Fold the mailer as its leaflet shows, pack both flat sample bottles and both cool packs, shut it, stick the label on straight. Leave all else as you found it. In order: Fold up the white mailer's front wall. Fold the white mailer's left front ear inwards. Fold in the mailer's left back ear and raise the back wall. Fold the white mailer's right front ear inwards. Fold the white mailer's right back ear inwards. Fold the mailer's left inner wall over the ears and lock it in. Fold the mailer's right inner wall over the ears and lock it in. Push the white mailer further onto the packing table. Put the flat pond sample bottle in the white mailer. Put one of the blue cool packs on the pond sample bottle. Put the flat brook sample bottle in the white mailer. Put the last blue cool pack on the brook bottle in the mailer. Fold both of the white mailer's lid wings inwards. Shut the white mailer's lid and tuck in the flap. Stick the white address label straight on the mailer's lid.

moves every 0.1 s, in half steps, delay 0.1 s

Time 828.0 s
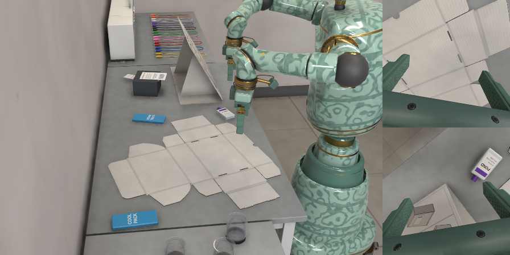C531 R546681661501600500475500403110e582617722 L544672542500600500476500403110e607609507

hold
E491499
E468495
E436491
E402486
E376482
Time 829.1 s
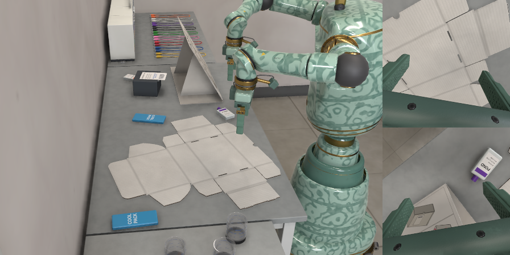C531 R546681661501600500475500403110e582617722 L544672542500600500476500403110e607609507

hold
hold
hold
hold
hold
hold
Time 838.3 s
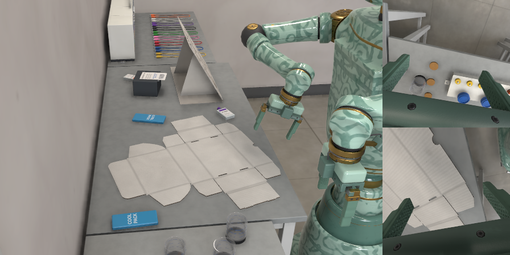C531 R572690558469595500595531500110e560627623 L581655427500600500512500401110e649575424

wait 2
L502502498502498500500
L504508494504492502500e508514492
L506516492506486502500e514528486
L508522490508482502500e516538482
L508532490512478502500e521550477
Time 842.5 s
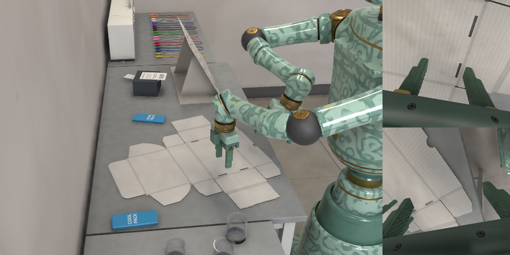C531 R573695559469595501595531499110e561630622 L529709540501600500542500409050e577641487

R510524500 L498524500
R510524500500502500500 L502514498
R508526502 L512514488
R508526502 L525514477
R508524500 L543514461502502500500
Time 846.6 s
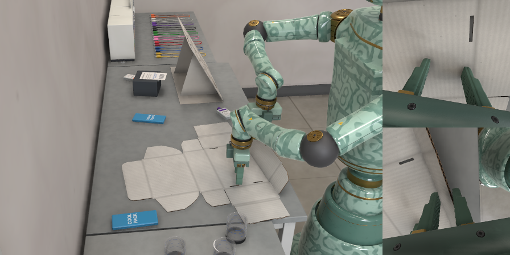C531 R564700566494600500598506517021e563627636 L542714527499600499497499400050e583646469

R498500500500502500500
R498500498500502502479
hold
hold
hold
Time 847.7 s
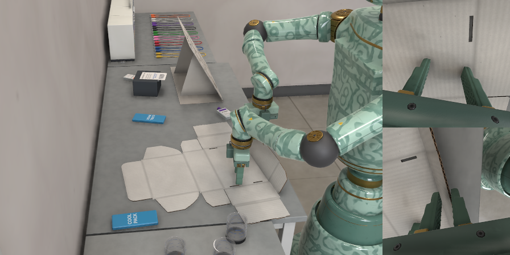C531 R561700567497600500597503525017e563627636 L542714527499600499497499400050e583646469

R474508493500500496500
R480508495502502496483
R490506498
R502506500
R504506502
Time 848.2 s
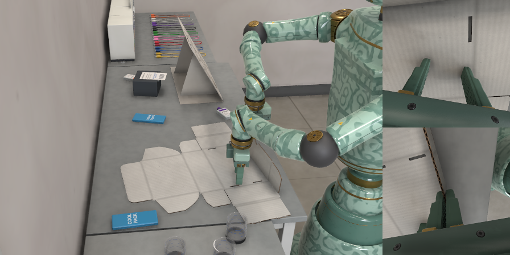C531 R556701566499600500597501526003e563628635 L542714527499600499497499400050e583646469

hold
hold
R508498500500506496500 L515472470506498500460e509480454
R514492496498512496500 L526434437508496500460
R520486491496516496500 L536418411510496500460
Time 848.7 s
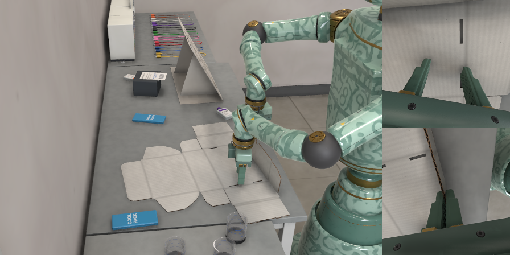C531 R557701566499600500597501524003e563628635 L544710523499600501498501400033e583644465

R524488489496518498500 L547432401510500498482
R524494487496518498500 L553446397510502498500
R522500485498518498500 L559458400508502498500
R522506485502518498500 L576480422508500498500
R522512485504518498500 L589504452510500498500
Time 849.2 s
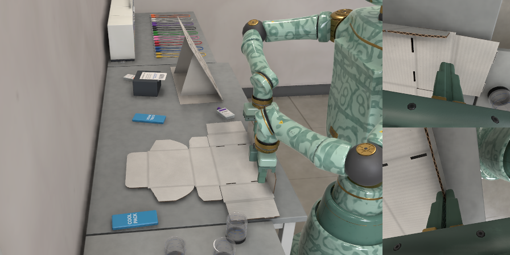C531 R562699563499600498600501509003e562626634 L555696500499600509498509400000e598634437

R518514486502514498500 L568534502510502498500
R514514490500512498500 L529554545510504498500
R508510496 L479544553510502498500
L441522540510500500500
L423510534510500500500
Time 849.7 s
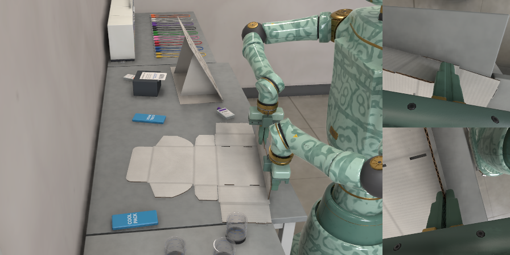C531 R565701560498600500600502497003e561627629 L564704502501598519497519402000e606639432

L425510544510500500500
L442514562510500500500
L464512575510500502500
L494504576510500502500
L520500571508500502500
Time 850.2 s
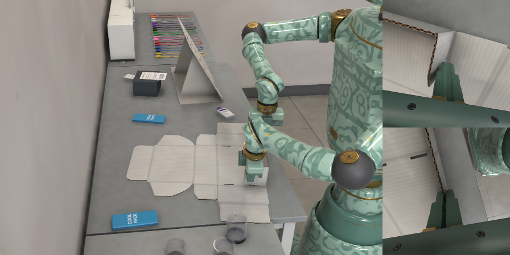C531 R565701560499600500600501496003e561627629 L550707517501596528496528404000e595644445

L540498557510500500500
L545498541510500500500
L531498521
hold
hold
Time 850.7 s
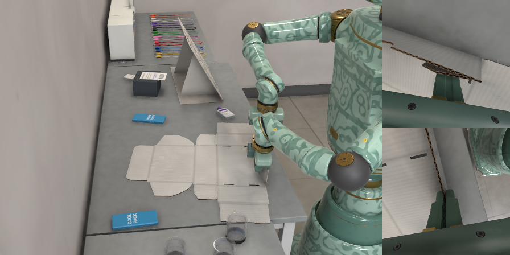C531 R566701560499600500600501496003e561627629 L558707529501594534496534406000e595647448

hold
R500502502498500498500 L450488503510498502500
R500496502496500498500 L400476507520496505500
R500492504494500498500 L380468501524494507500
R500488504492500498500 L386468485524494509540
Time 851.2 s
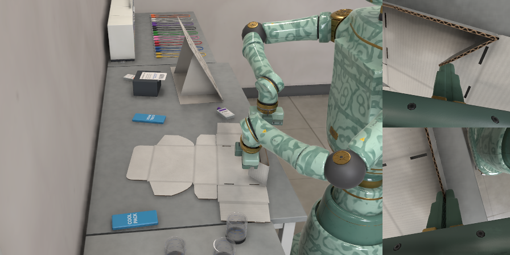C531 R565700560499600499600501496003e561627630 L544704529499590543497543410000e593647450

R502486502492500500500 L403468453524494509540
R502488502494500500500 L418472422524494507540
R502488502494500498500 L423480406524494507515
R500488502492500498500 L427492404524494507500
R500488504492500500500 L432512414522496507500
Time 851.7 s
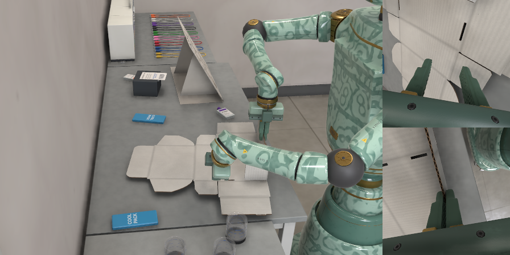C531 R566697561499600494600500496003e562626634 L521697512491578562498562421045e592647451

R502490504494500500500 L438534426520496507500
R502492502 L463546463512496506500
L488548506
L499534534
L501516544
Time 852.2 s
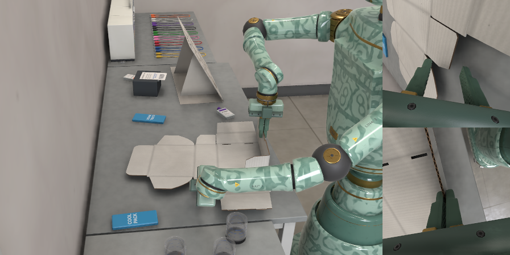C531 R565695562499600491600501496003e563625637 L510706501486569571497571430045e588650460

R502504500 L503496540
R502508498502500498500 L503480532
R500514494506500498500 L503468530496500500500
R500518492508498500500 L503460538490500500500
R502522492508498500500 L503468550478502499500
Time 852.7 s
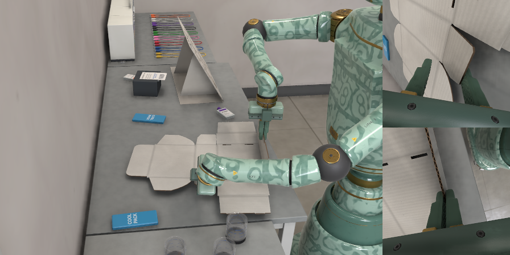C531 R565698561499600495600500496003e562626635 L511703512486572568498569428045e589651461

R502524494508498500500 L504480558466502499500
R502516496506498498500 L504494566460504499500
L504506570458502497500
L504524566456502497500
L502538556456502497500
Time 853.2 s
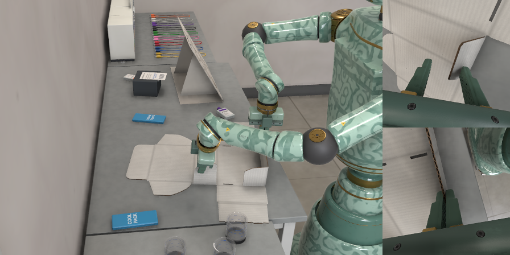C531 R565701560499600500600501496003e561627629 L511701528488590541497541409045e582643468

L501550544456500499500
L501556532458500501500
L502540518472500501500
L502514506488500500500
L500482482490500500500
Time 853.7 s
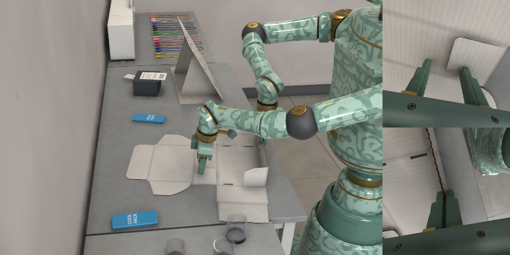C531 R565701560499600500600501496003e561627629 L512712537489599510497510401045e577641493

L497456460484500500500
L496452444486500500500e491468452
L498464436494500500485
L498480438
L497490446500500500462
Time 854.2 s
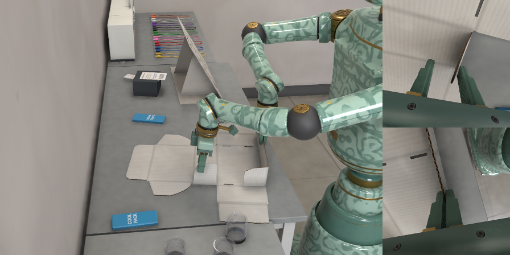C531 R565701560499600500600501496003e561627629 L511703525488599501497500400030e575636484

L499496466
L500498488
hold
R500504502 L500500500
R498500504500492498500 L508498490502494500500
R496496506500484500500 L519496477500484498500
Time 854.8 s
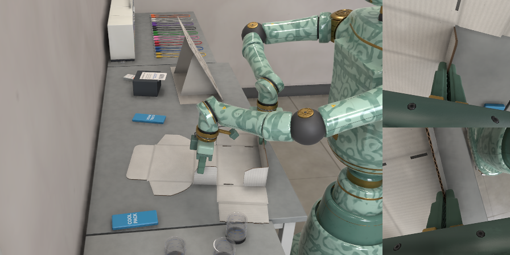C531 R566701560499600500600501496003e561627629 L511702519488599500496500400002e576635478

R500494500502478500500 L533496461500478498500
R504496494502474500500 L543496451500476498500
R508500484502474498500 L549498445502476500500
R509502480500478498500 L547500445500478500500
R508504484500486500500 L531500463500486498500
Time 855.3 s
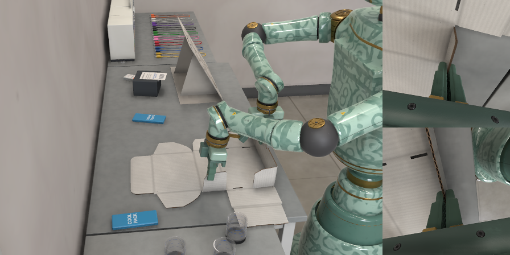C531 R565700559500600500599500515003e561627628 L519702508488599499515500401002e580635463

R506506494 L514500486
R502506500
hold
L500500502
hold
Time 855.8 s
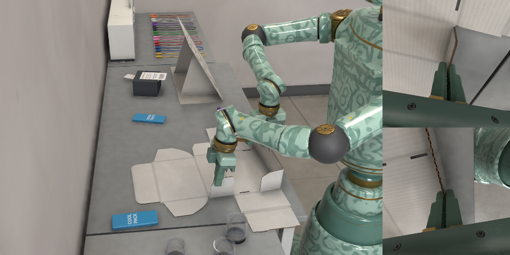C531 R566701556499600500598501521003e561628626 L523702503488599497521500402002e583635457

hold
L512490504502500498504
L524482507502500496500
L538478511
L550478515504502496504
L558484516
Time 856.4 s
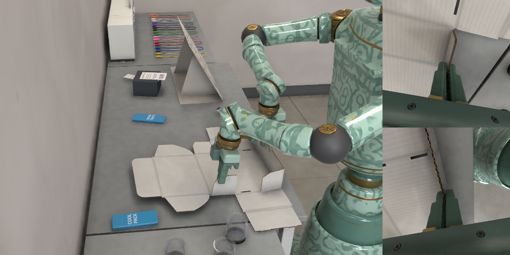C531 R567701557500600500598500521003e561628626 L527699504488599496522499402003e584633455

L561492518504502498500
L561500520502502500500
L561508518502502504500
L559516518502502506500
L556524516502502506500
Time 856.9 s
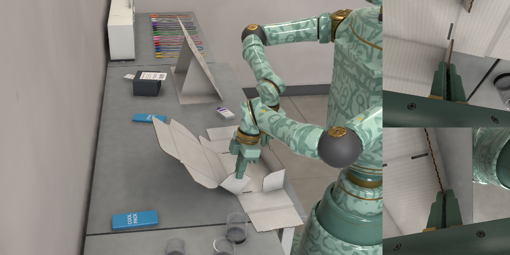C531 R567701557501600500598499522003e561628626 L540697507484599496523499403003e587632449

L548530517500504506500
L538536513500504504500
L514540508502502502500
L490544500
L474544495
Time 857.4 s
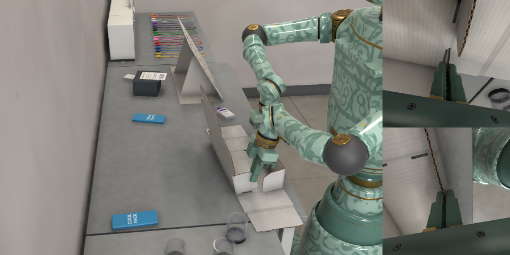C531 R567701557500600500598500521003e561628626 L550703509477597494522499402003e590636447

L472544493500500502500
L480538493498500518500
L492532494495498532500
L498528494493498536500e518528496
L502524496495498532500e516526500
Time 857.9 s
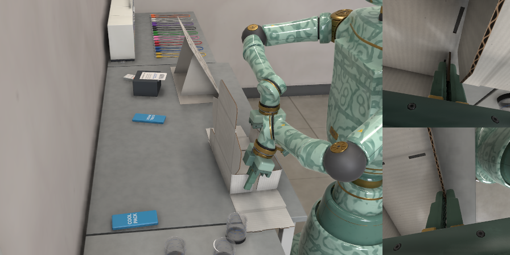C531 R566701556498600499598502520004e561628626 L546710509465593493520500402003e591642448

L502518496497498520500
L504516496500498508500
hold
hold
R504504502502498496513 L504516496500498504490
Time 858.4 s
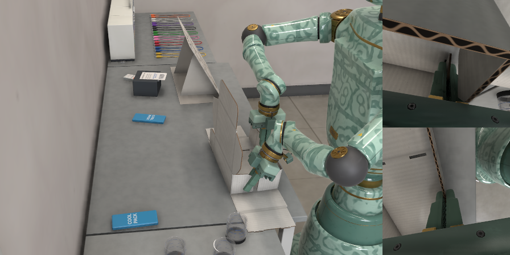C531 R566701556498600499598502520004e561628626 L545711509452587490521500402003e593644448

hold
hold
hold
R500494500500502498500 L504516496500500502500
R494466506498522498500
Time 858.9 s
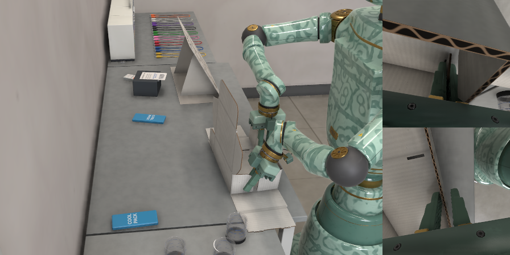C531 R566702557500600500598500521017e561628626 L545711509452587490521500402002e593644448

R490440514498542498500
R501448534496552496500
R515472552496552494484
R522496565496552494500
R520510569496552496500
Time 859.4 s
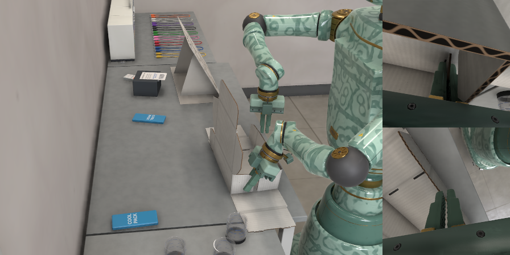C531 R568691565502600496598497481000e562620635 L545711509452587490521500402002e593644448

R508528568496554496500
R492542564496554496500
R484552562496552496500
R476552557496552496500
R457536527492552494500
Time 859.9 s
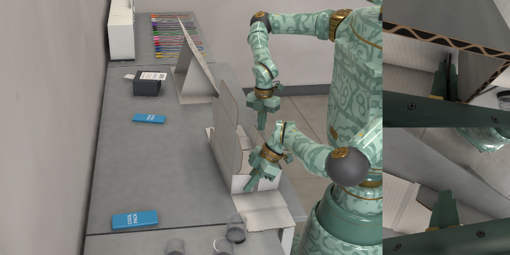C531 R567701583502600491577493437000e572624655 L545711509452587490521500402002e593644448

R436516494490550492500
R427508466488546490500
R428510446488542490500 L504516498
R452510429488540490500
R478508419488540488500
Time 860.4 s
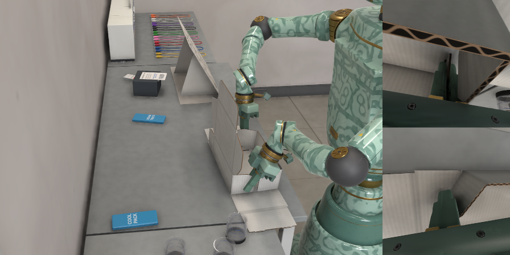C531 R551706577504598480542480411000e572629654 L545711509452587489521500402002e593644448

R508504422488536488500
R530502431486528490500
R547500449486516494500
R549500467486504498500
R534500483490500498500
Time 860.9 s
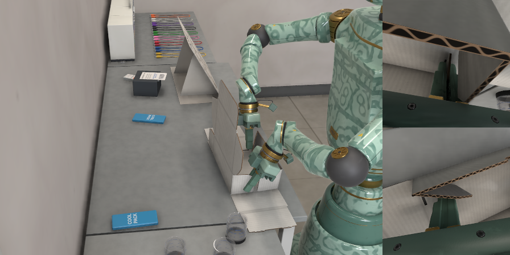C531 R556707560506594468517467407000e568633644 L545711509452587490521500402002e593644448

R504498494494500500500
R450492493490502508500
R402484493482502514500
R390482517470502515500
R401484551462502513500
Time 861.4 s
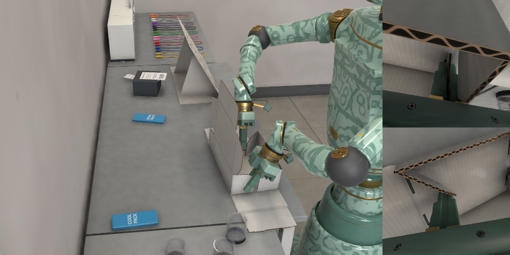C531 R546705558500590456519457412000e569635646 L545711509452587489521500402002e593644448

R428490586458502509500
R451494605458502505500
R461498609456502503500
R455498601456500503500
R426502570466500503500
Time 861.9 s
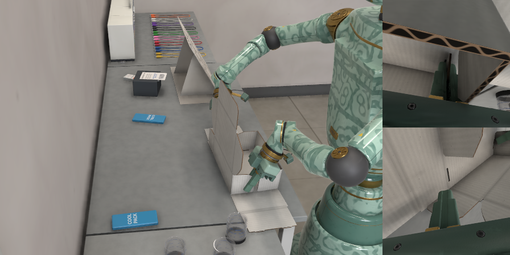C531 R530703582494567426520428433000e585641663 L546711509452587489521500402002e593644448

R405506527478500503500
R431508466488500502500e462540429
R476510425e477530449
R526508431504502504500e502510496
R559506460512504508500
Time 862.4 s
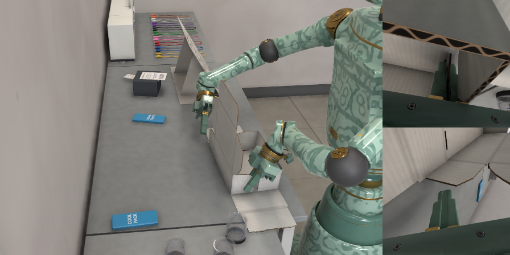C531 R516705579493555417522420445000e582651653 L546711509452587490521500402002e593644448

R571508480524508511500
R571512474532510515500
R565516460534510515500
R549510455532508517500e482482493
R535508449534508517500e483518470
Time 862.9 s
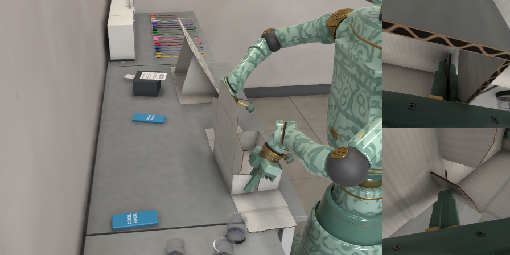C531 R532707572479572434525439425000e585643662 L546711509452587489521500402002e593644448

R514506442539512519500e474538443
R494502436539514521500
R476498443526510515500
R469496455
R475498475504502502500
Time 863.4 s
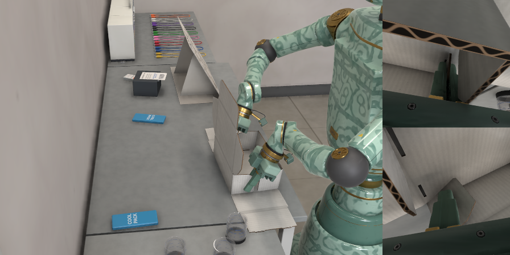C531 R533708557463583459525467409000e577650648 L546711509452587490521500402002e593644448

hold
hold
hold
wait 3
R496502500
hold
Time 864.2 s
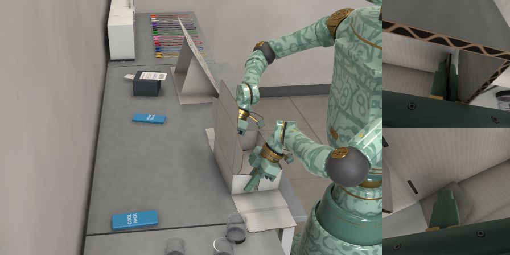C531 R531708555462583460525468409000e575650644 L546711509452587489521500402002e593644448

hold
hold
R520456503514502498500
R542416515530504497540
R559422544540506499500
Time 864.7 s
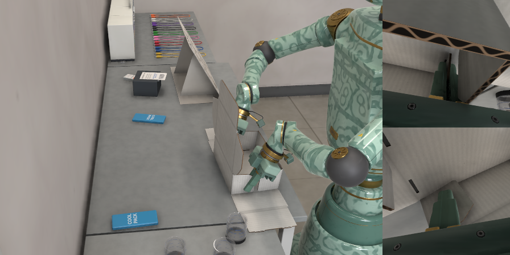C531 R532705555462585463524471408000e574648643 L546711509452587489521500402002e593644448

R566462570542506497500e482450508
R542520565532504497500
R511564542522502497500
R488582516512502498500
R478572499504502498485
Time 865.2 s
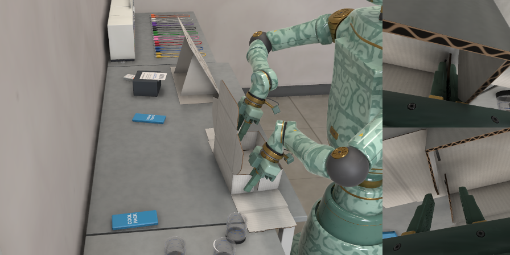C531 R543701568463592491520498402040e571642644 L546711509452587489521500402002e593644448

R484544494500500500500
hold
hold
R500500500500500500475
hold
